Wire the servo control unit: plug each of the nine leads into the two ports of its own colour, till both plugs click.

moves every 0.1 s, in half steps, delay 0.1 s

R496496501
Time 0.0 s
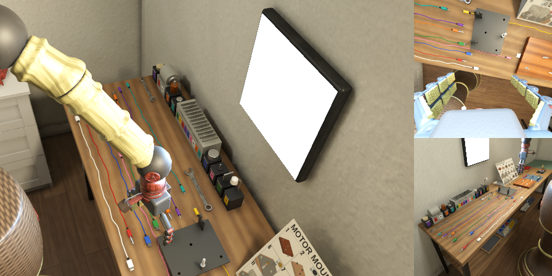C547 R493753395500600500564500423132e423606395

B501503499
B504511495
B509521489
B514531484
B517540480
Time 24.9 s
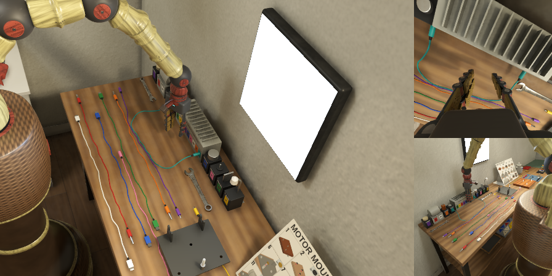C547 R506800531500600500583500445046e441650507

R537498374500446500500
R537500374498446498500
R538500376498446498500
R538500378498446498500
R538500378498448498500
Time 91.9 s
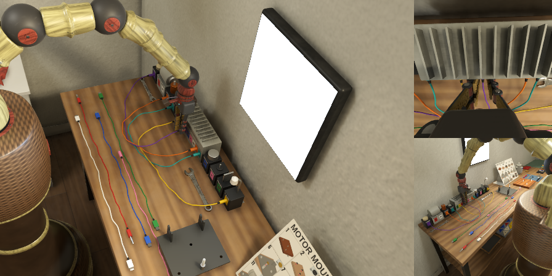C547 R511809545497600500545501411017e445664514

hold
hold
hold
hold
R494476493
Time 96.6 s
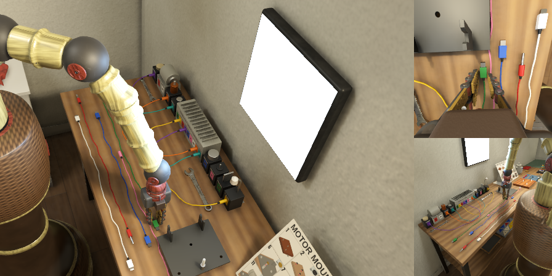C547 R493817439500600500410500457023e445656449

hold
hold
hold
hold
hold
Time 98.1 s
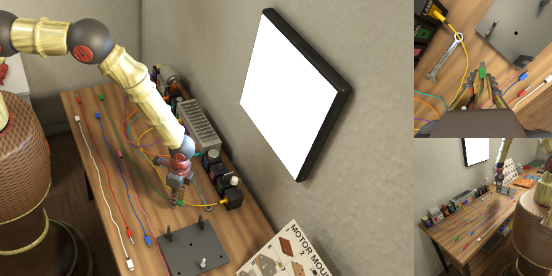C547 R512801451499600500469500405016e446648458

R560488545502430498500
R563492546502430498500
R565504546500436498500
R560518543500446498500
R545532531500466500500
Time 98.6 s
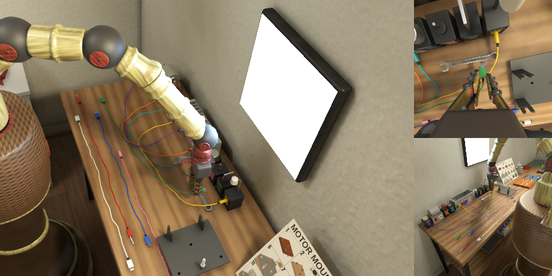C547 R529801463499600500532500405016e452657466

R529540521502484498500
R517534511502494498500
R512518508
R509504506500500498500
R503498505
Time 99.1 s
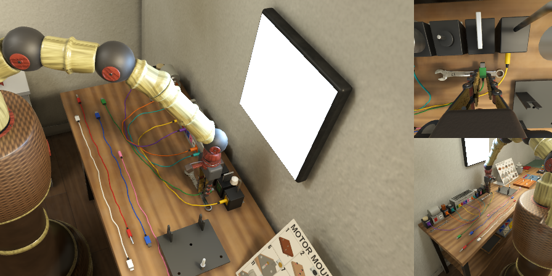C547 R537809468499600500543501410016e457670469

R500496502
hold
hold
hold
R505494503500498500500
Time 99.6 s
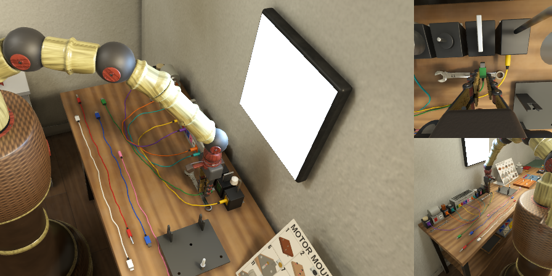C547 R538810468500600500543500410016e458671469

R512492508
R514492509500498500500
R512494508
R507496507
R505498505
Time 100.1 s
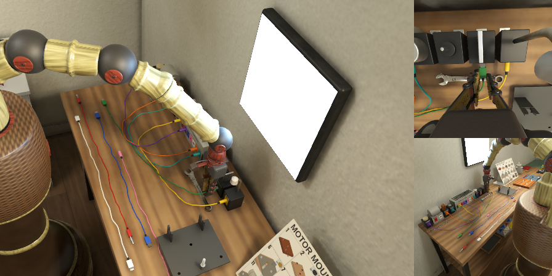C547 R541809470500600500544500410016e459673470

R509494506500500498500
R507494507
R505494505
R505494503
hold
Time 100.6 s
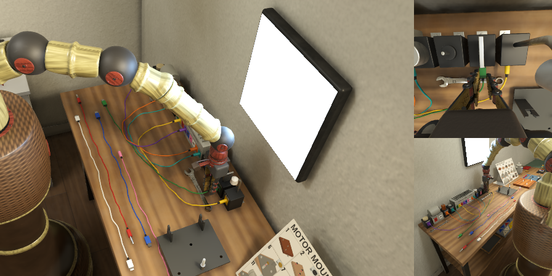C547 R542809470499600500544500410016e459675471

hold
R505494505
R509492506
R514490507
R516490509501500496500
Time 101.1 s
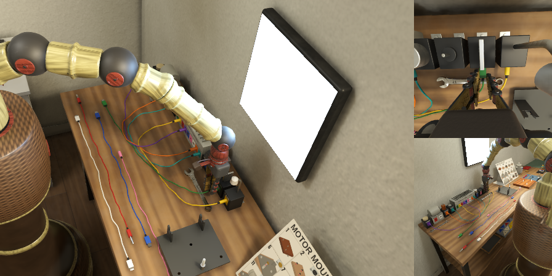C547 R543809471499600500544500410016e459676471

R523488512503500493500
R525486513
R525486513
R525486511
hold
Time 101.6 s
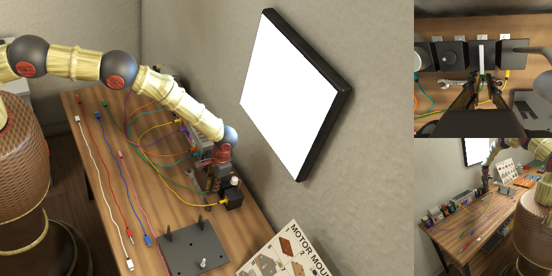C547 R544809471498600500544501410016e460679471

hold
R509492504501500494510
R500496500501500496505
R498496500
R498496500501500496500
hold
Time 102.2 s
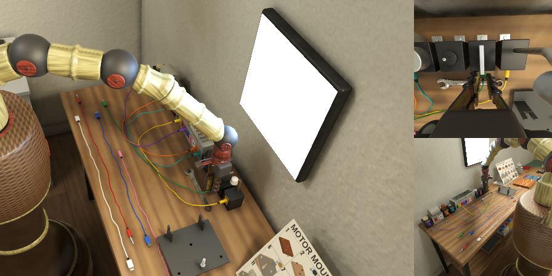C547 R544809471498600500545500411016e460678471

hold
hold
hold
hold
hold
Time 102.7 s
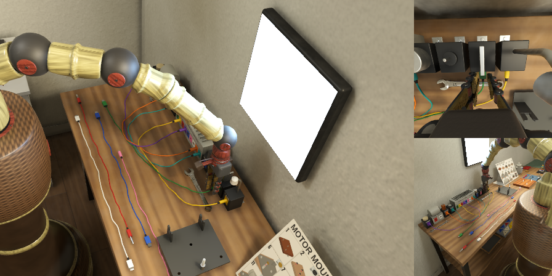C547 R545809472500600500545500411021e460677471

hold
hold
R492476500
R482456502500498500525
R458442523500492500500
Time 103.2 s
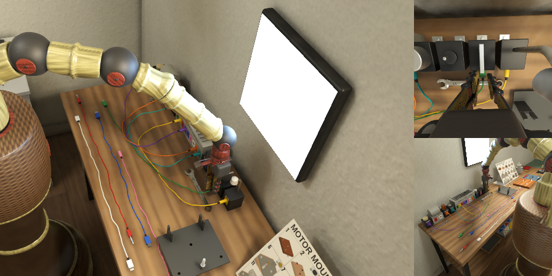C547 R544808471500600500545500411021e459675471

R429450550500486500500
R413466573500478500500
R405488585500470500500
R404500589498466502500
R406502589500462502500
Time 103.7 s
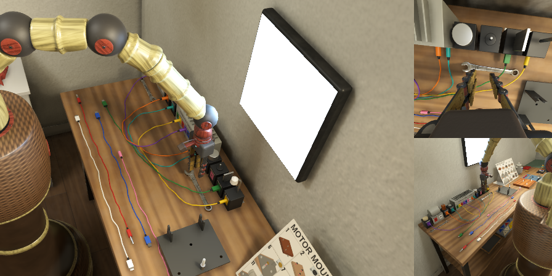C547 R526798485501600500559499419038e450654479

R406500587500460502500
R404500587500458502500
R402500590500456502500
R402500588500456502500
R404500587502456502500
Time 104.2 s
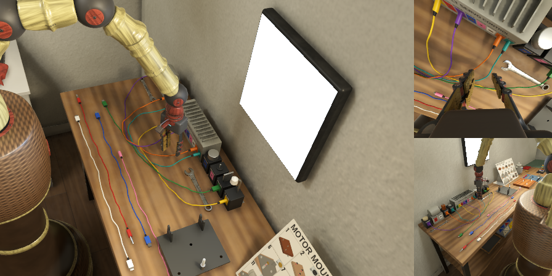C547 R500799510500600499585499447046e440644494

R406500587502454502500
R406500587500452502500
R406500587500454500500
R406502587502454502500
R406500587502456502500
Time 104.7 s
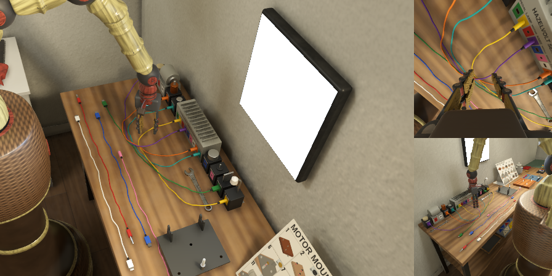C547 R474800534501600499599499488046e428639511

R408500587500456502500
R405500585500458502500
R406500587502460502500
R407500585502464502500
R409502582502468502500
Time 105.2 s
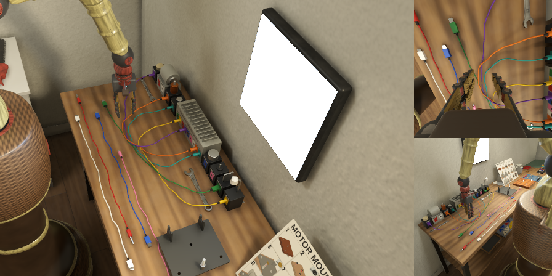C547 R451801556501600499597499525046e413638527

R416506577502470502500
R428512566500478502500
R443516553500484502500
R463516536502492502500
R477514519
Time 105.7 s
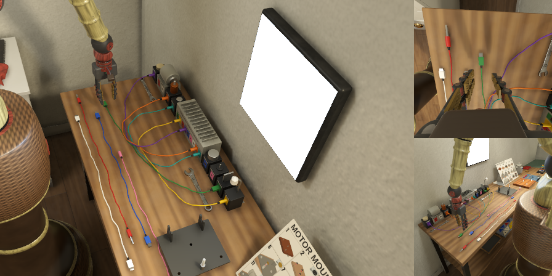C547 R427804579501600499586500552046e400640541

R489506508
R496500501
R500498498
hold
hold
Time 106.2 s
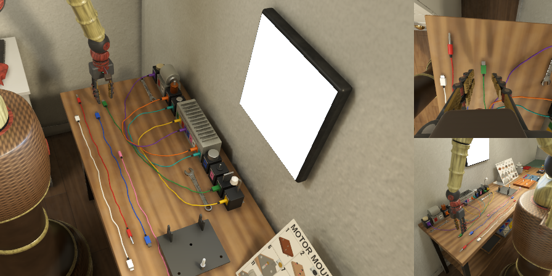C547 R424807582500600500585500552046e399643543

hold
hold
R499496496
R501496494
hold
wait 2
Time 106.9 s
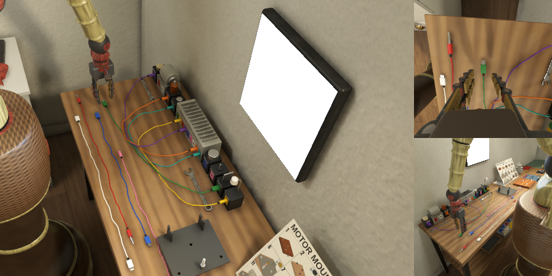C547 R425807581500600500585500552046e399643543

R502520498500502500480
R503542495500504500500
R501548496
R502538498502502500500
R499524496
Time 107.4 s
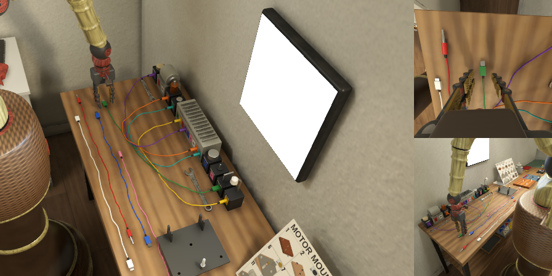C547 R425814581500600499586500551044e401649546

R497512496
R500504498
hold
hold
R500504498500500500474
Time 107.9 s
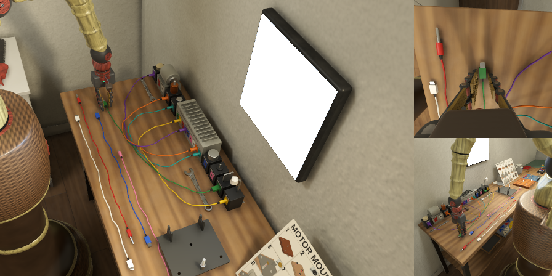C547 R425818581500600500586500550026e402652547

hold
hold
hold
hold
hold
